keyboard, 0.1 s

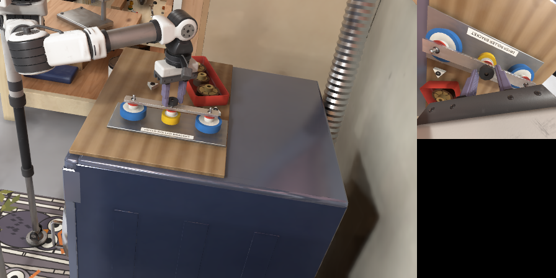R -3 673 1082, 0 100 0, -85 0 -53, 37. Base. Camera 773, 9 59 80, 99 -15 0

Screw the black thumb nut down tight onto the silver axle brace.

> q12
